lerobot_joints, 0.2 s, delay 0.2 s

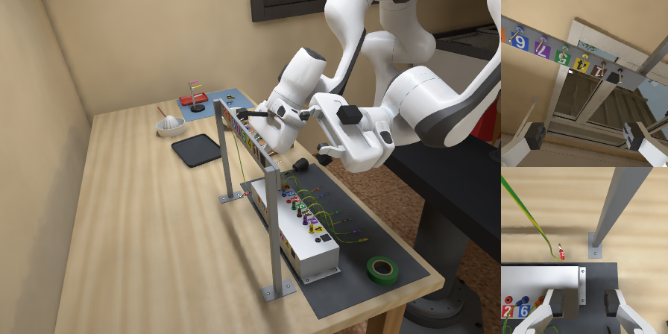R joints 44 29 -18 109 -34 11 56, 695 -13 155, 60 6 -80, 10 -99 0, 40. L joints 30 0 -5 144 -146 70 3, 621 198 288, 97 13 20, -5 92 -38, 80. Camera 859 749 586, -15 -83 -53, -97 23 -9
{"right_j1.pos": 43.9, "right_j2.pos": 28.9, "right_j3.pos": -18.0, "right_j4.pos": 108.9, "right_j5.pos": -33.5, "right_j6.pos": 10.9, "right_j7.pos": 56.1, "right_grip.pos": 49, "left_j1.pos": 30.2, "left_j2.pos": -0.3, "left_j3.pos": -4.9, "left_j4.pos": 143.6, "left_j5.pos": -145.7, "left_j6.pos": 70.5, "left_j7.pos": 2.5, "left_grip.pos": 100}

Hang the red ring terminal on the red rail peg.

{"right_j1.pos": 47.3, "right_j2.pos": 14.4, "right_j3.pos": -20.8, "right_j4.pos": 121.1, "right_j5.pos": -37.8, "right_j6.pos": 13.9, "right_j7.pos": 57.3, "right_grip.pos": 99, "left_j1.pos": 30.2, "left_j2.pos": -0.3, "left_j3.pos": -4.9, "left_j4.pos": 143.6, "left_j5.pos": -145.7, "left_j6.pos": 70.4, "left_j7.pos": 2.5, "left_grip.pos": 100}
